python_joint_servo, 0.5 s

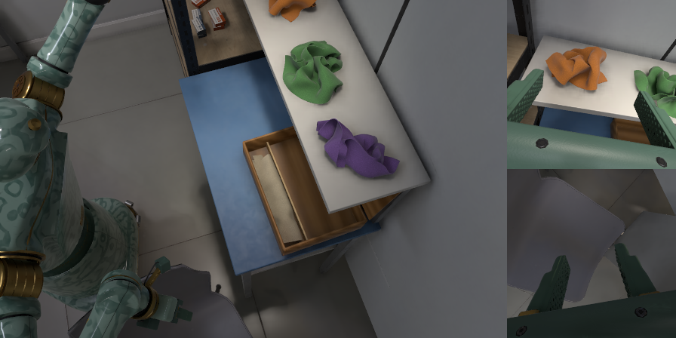R joints 141 73 -100 133 -130 115 -53, 485 -323 140, 35 -12 -93, 89 -27 37, 50. L joints 147 47 -73 89 -154 110 9, 644 329 494, 91 18 -38, 19 -98 0, 100. Torso joints 128. Base. Camera 655 -409 1144, 3 39 -92, 100 -8 0
right.servo_j([2.467, 1.271, -1.739, 2.318, -2.260, 2.014, -0.926])
right.gripper.move(0.050)
left.servo_j([2.567, 0.824, -1.270, 1.548, -2.684, 1.916, 0.152])
left.gripper.move(0.100)
torso.move(0.128)
base.move(0.000, 0.000, 0.000)

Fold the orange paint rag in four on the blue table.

right.servo_j([2.462, 1.271, -1.741, 2.317, -2.261, 2.008, -0.924])
left.servo_j([2.548, 0.802, -1.409, 1.365, -2.657, 1.815, 0.184])
left.gripper.move(0.055)
torso.move(0.129)
